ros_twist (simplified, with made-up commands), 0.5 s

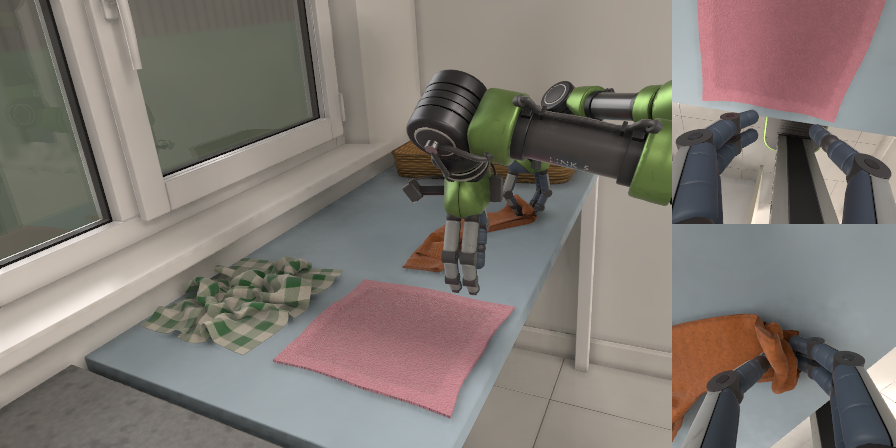R 409 -358 798, 7 5 -100, -77 -63 -9, 8, tips 0 -11 146, 12 14 146, -12 14 147. L 351 149 897, 0 0 -100, 8 -100 0, 56, tips 0 37 146, 12 -36 146, -12 -36 147. Base. Camera 126 782 1231, 53 -77 -35, -84 -53 -12

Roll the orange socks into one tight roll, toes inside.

right_twist: {linear: {x: 0.004, y: 0.004, z: 0.023}, angular: {x: -0.11, y: 0.14, z: 0.00}}
right_gripper: {position: 0.000}
right_thumb: {thumb_x: 0.000, thumb_y: -0.001, thumb_z: 0.001}
right_index: {index_x: 0.000, index_y: -0.012, index_z: -0.001}
right_middle: {middle_x: 0.000, middle_y: -0.014, middle_z: 0.000}
left_twist: {linear: {x: 0.000, y: 0.000, z: 0.000}, angular: {x: 0.00, y: 0.00, z: 0.00}}
left_gripper: {position: 0.056}
left_thumb: {thumb_x: 0.000, thumb_y: 0.000, thumb_z: 0.000}
left_index: {index_x: 0.000, index_y: 0.000, index_z: 0.000}
left_middle: {middle_x: 0.000, middle_y: 0.000, middle_z: 0.000}
cmd_vel: {linear: {x: 0.000, y: 0.000}, angular: {z: 0.000}}
